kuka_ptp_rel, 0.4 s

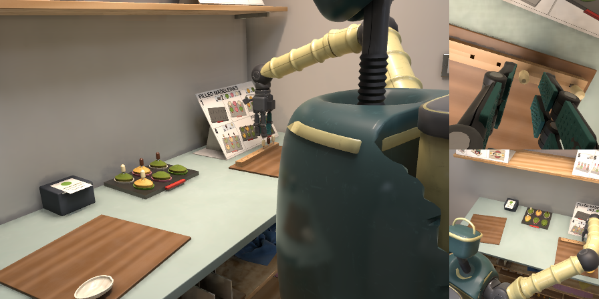R joints 134 41 24 78 -50 -69 -7, 838 -503 105, 1 0 -100, 29 -96 0, 30. Torso joints 530. Base. Camera -312 592 514, 76 -58 -29, -62 -78 -5

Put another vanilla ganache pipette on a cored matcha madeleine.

PTP_REL {A1 -1.78, A2 0.00, A3 -0.70, A4 0.78, A5 -0.27, A6 2.79, A7 0.31}
